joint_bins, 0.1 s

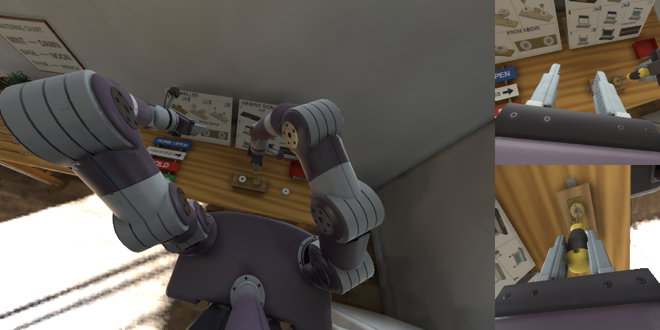R joints -35 32 20 92 -1 36 -50, 405 47 223, 0 -1 -100, -100 8 0, 31. L joints 37 -5 21 119 63 41 70, 418 298 408, 61 -27 -74, -41 -91 0, 50. Torso joints 776. Base. Camera 8 15 877, 51 10 -86, 20 -98 0

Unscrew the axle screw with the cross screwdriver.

129 128 128 128 131 127 82 58 128 128 128 128 128 128 128 135 128 128 128 128
